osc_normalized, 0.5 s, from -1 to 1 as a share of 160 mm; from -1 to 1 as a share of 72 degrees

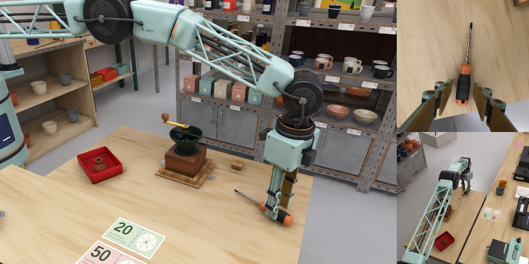R 1114 182 851, 0 0 -100, 33 94 0, 50. Base. Camera 1168 -457 1417, -38 78 -49, 89 45 2

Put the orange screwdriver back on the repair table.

[0.000, -0.003, 0.535, 0.000, -0.003, 0.000, 0.09, 0.000, 0.000, 0.000]
